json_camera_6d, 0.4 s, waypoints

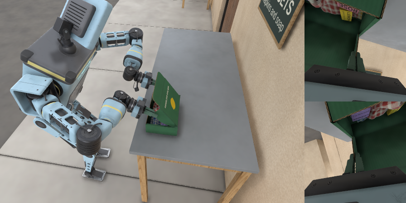R 17 70 1081, 91 40 12, 23 -73 64, 4. L 56 -101 1245, 93 32 17, 10 -68 73, 2. Base. Camera 973, 0 -70 -71
{"right": {"position": [0.017, 0.070, 1.081], "rotation": [-0.342, 0.557, 0.757, 0.232, -0.730, 0.642], "gripper": 0.004}, "left": {"position": [0.056, -0.101, 1.245], "rotation": [-0.346, 0.664, 0.663, 0.104, -0.676, 0.730], "gripper": 0.002}, "base": [0.000, 0.000, 0.000]}

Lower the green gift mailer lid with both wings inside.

{"right": {"position": [0.018, 0.070, 1.081], "rotation": [-0.341, 0.556, 0.758, 0.234, -0.731, 0.641], "gripper": 0.006}, "left": {"position": [0.058, -0.100, 1.246], "rotation": [-0.355, 0.664, 0.658, 0.101, -0.673, 0.733], "gripper": 0.000}, "base": [-0.002, 0.000, 0.000]}
